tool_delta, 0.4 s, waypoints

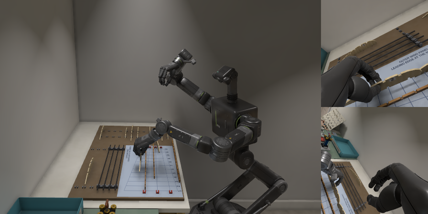R 39 373 1615, -27 94 -22, -72 -35 -60, 14, tips 15 33 124, 24 61 125, 6 61 126, -10 40 66, -21 39 60. L -83 721 1403, -8 97 22, 100 6 7, 0, tips 15 -39 124, 24 -53 125, 6 -54 124, -10 -42 56, -22 -42 51. Base. Camera 820, 1 31 95, 100 -4 0

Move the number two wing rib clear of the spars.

R500500500501499501499t500500500i500500501m500500500r500500500l500500500 L466465524500500497500t502484494i498508497m499508496r501501501l501501500 B500500500
